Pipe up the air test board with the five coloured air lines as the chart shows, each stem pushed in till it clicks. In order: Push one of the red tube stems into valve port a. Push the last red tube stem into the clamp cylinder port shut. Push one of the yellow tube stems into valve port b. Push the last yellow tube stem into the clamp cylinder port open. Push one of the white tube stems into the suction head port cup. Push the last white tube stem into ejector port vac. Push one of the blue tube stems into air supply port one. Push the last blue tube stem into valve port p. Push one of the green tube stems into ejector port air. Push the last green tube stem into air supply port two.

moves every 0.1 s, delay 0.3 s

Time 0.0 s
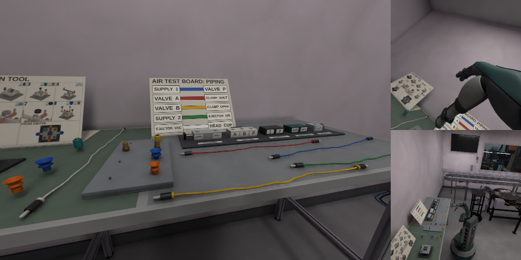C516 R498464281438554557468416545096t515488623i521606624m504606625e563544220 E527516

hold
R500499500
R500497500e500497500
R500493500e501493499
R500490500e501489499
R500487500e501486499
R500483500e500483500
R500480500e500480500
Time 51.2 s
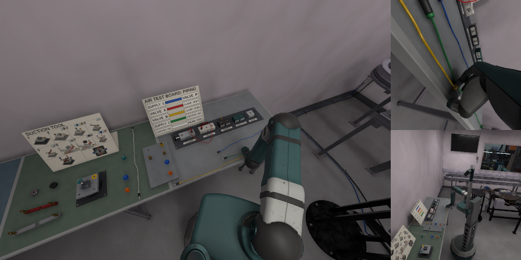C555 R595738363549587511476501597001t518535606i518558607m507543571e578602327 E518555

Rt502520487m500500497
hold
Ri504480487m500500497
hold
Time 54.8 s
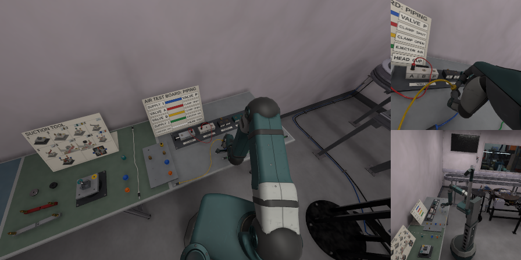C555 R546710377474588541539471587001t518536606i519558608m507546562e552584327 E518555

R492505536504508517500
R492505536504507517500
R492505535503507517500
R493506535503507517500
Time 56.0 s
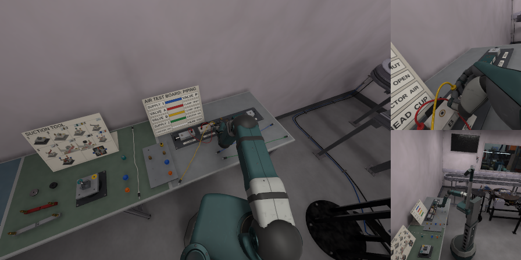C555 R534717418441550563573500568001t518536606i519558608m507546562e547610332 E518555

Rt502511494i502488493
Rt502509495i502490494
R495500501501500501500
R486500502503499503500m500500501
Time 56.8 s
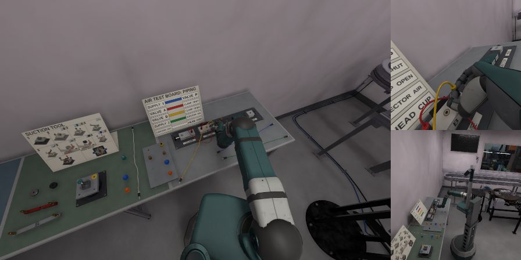C555 R531717419439546564573500569002t518535606i519558608m507546562e545613332 E518555

R489501501502499502500
R493502501501499502500
R495504501
R498505500
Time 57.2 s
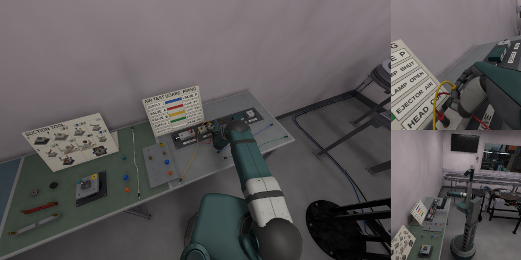C555 R523718420435540565571500571002t519535606i519558608m507546562e541618332 E518555

R499505500
R500505500501500500500
R500506500
R501506499
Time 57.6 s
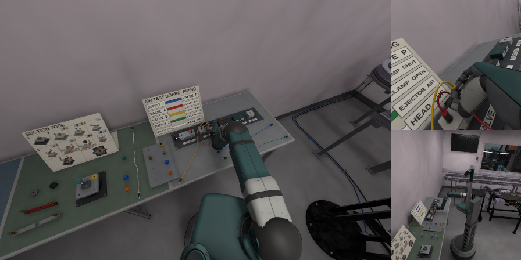C555 R522719420434538565570501571002t519535606i519558608m507546562e540620332 E518555

R500505500
R500505500
R500505500
hold
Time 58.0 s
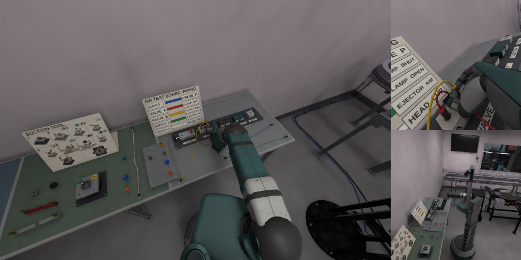C555 R522722420434538565570500571002t519535606i519558608m507546562e540623331 E518555

Rt501512495i502488493
Rt501514493i502486491
Rt501516492i502484490
Rt501518490i502483488
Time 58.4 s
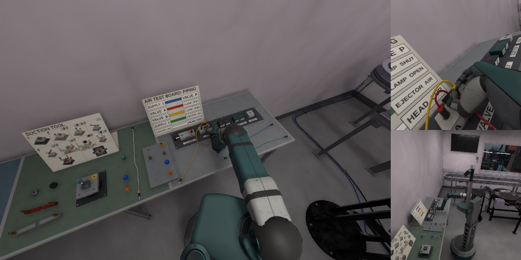C555 R522723420434538565570500571002t519535606i519558608m507546562e540625331 E518555

Rt501520488i502481486
Rt502521487
hold
hold
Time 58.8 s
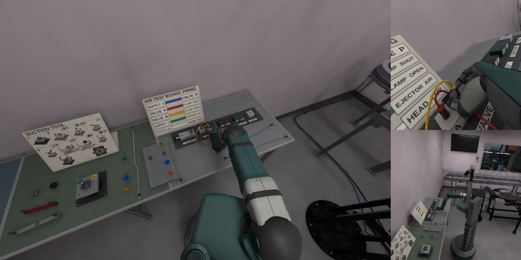C555 R522723420434538565570500571001t519535606i519558608m507546562e540625331 E518555

R500504498
R499507497
R499509496
R499510497
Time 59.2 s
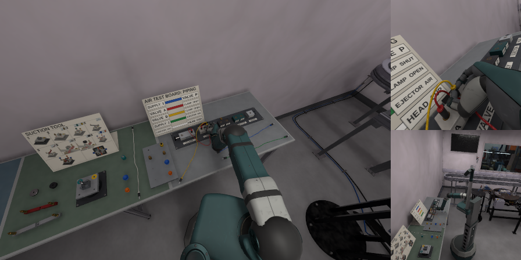C555 R522723420434538565570500571001t519535606i519558608m507546562e540625331 E518555

R499511497
R500512497
R500512497
hold
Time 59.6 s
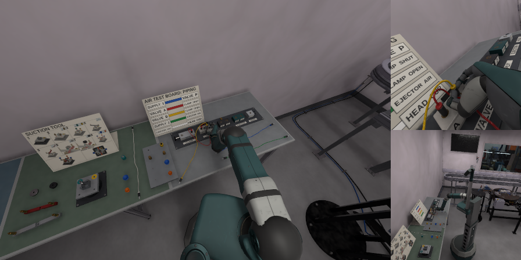C555 R521725420434537565570499571001t520536606i519558608m507546562e540627331 E518555

hold
hold
hold
hold
R500504498
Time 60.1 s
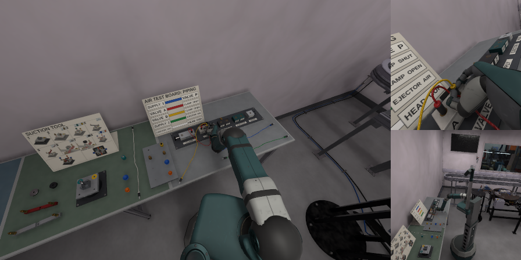C555 R521726420434537565570499571001t520536606i519558608m507546562e540628331 E518555

R500502499
R500499499
R500497499
R500496499
hold
Rt501521486i504479485
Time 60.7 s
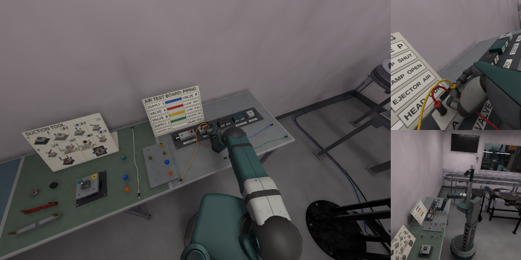C555 R522726420434538565570500571001t520536606i519558608m507546562e540627331 E518555

hold
hold
hold
hold
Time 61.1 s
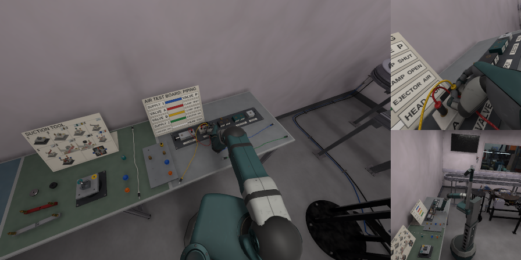C555 R522725420434538565570500571001t519536606i519558608m507546562e540627331 E518555

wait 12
Rt502518488i504481487m500499502
Rt500508495i501492494m500499505
Rt500496499i500504498m500497508
Rt499492501i499508499m500500507
Rt500491502i499508500
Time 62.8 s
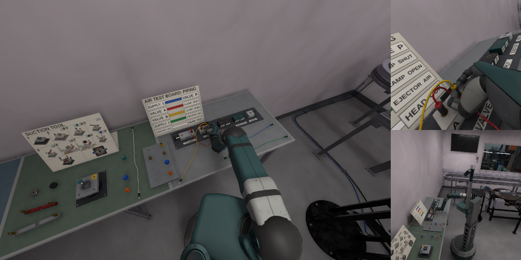C555 R521725420434538565570500571001t518536607i518558609m507545563e540627331 E518555

R500501499499500500500t500494501m500500504
Rt500498499i500501500
hold
hold
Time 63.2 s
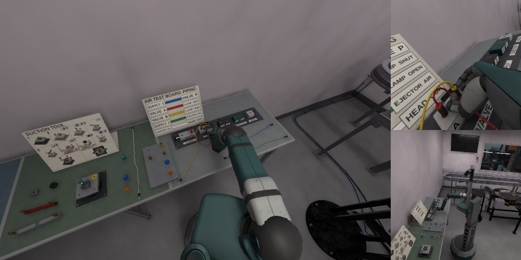C555 R522724420434537565570500571010t517529607i518565607m507544571e540626331 E518555

hold
R506495494500501500500t500498500i500502500
R511488488
R511477482499501499500
R506469478498500498500
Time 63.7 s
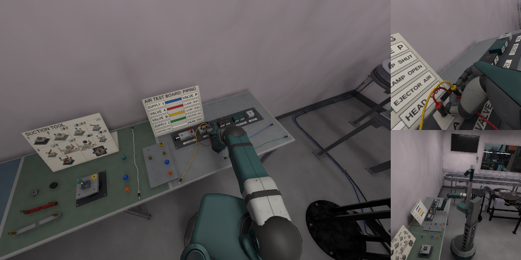C555 R521725420434538565570501571012t517527606i517566608m507543574e540626331 E518555

R493468473496497496500
R479472468494494494500
R472475465492491491500
R470476465491490490500
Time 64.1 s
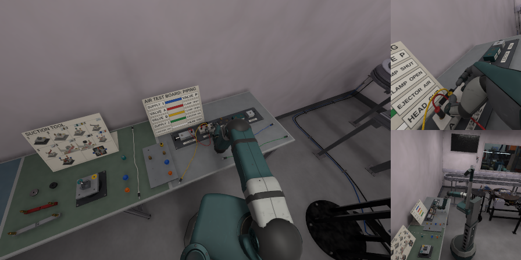C555 R525716413436540565571501570015t517526606i517568608m507543574e542614332 E518555

R469477465491489490500
R469478466491489491500
R474481471493491493500
R480485478495493495500
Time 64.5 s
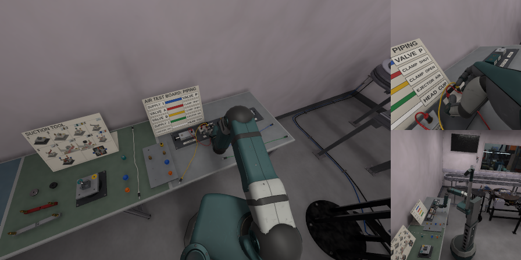C555 R517706398435554553564501577015t517525606i517568608m507543574e537594329 E518555

R487492487
R493497495499498499500
R497500499
hold
